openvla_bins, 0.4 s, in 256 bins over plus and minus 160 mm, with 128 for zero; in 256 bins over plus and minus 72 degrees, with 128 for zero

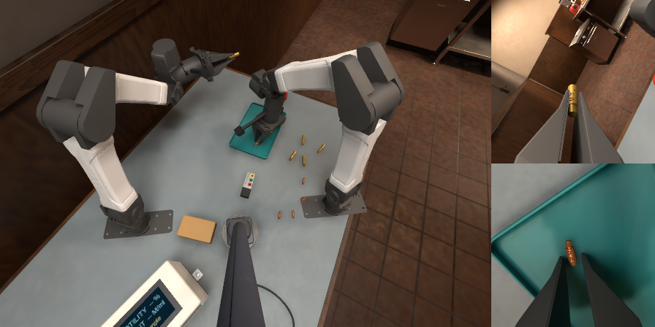R 46 -82 733, -6 49 87, -72 -62 30, 17. L -45 -323 614, 82 -51 27, 19 69 70, 9. Camera 626, 0 -47 -88

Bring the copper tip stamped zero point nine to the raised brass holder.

130 128 122 127 129 128 73 128 128 128 128 128 128 0
